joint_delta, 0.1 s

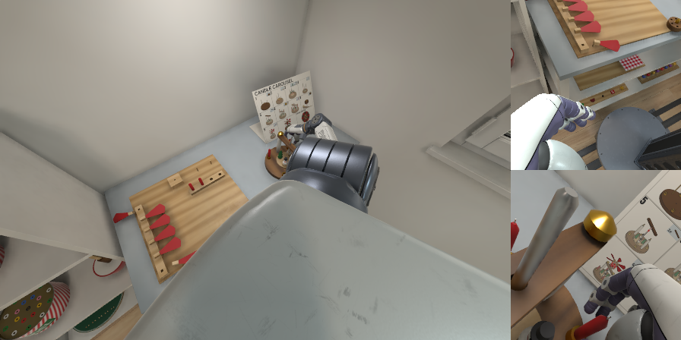R joints -15 39 53 58 72 -59 -61, 282 -735 832, 8 1 -100, 98 -19 8, 26, tips 15 26 124, 24 68 126, 6 68 125, -10 41 63, -22 40 57. L joints -57 39 48 133 95 -92 -11, 151 333 1006, -57 -37 -74, -79 49 37, 96, tips 15 12 123, 21 -106 124, 4 -106 125, -13 -107 122, -28 -104 102. Torso joints 820. Base. Head -58 55. Camera 88 -61 1521, 30 -49 -82, -85 -53 0

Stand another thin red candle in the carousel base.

R494501503512499495510500t500499500i500500500m500501500r500500502l500500501 B500500500 E500500
